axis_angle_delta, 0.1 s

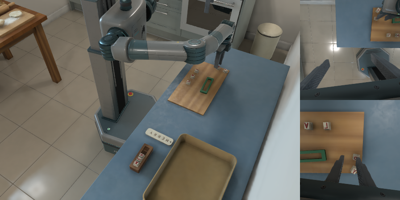R 593 125 861, -1 -1 -100, 30 95 -1, 37. L 448 344 1112, 0 0 -100, 0 -100 0, 128. Base. Camera 678 -1167 1890, -26 62 -74, 93 37 -1

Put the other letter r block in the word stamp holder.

right position: 0.6 2.2 -0.8; rotation: 0.25 -0.22 -0.94 3.2
left position: 0.0 0.0 0.0
base: 0.0 0.0 0.0
